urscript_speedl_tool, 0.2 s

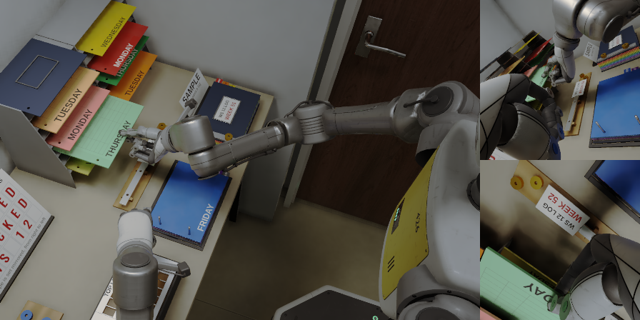R -219 983 742, -95 6 30, 5 100 -2, 0, tips 18 45 133, 18 57 135, 7 47 70, -11 45 62. L -135 968 459, -5 96 26, 20 27 -94, 0, tips 25 -68 95, 24 -59 110, 6 -43 69, -11 -41 63. Base. Camera 1128, 6 82 57, 100 -8 0

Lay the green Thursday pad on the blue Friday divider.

speedl(in_tool([-0.003, 0.002, -0.228, 0.03, 0.00, -0.01]), a=5) # right
rq_move(255) # right
set_thumb([0.000, 0.000, 0.000]) # right
set_index([0.000, 0.000, 0.000]) # right
set_middle([0.000, 0.005, -0.008]) # right
set_ring([0.000, 0.000, 0.000]) # right
speedl(in_tool([0.000, 0.000, 0.000, 0.00, 0.00, 0.00]), a=5) # left
rq_move(255) # left
set_thumb([0.000, 0.000, 0.000]) # left
set_index([0.000, 0.000, 0.000]) # left
set_middle([0.000, 0.000, 0.000]) # left
set_ring([0.000, 0.000, 0.000]) # left
set_base([0.000, 0.000, 0.00])
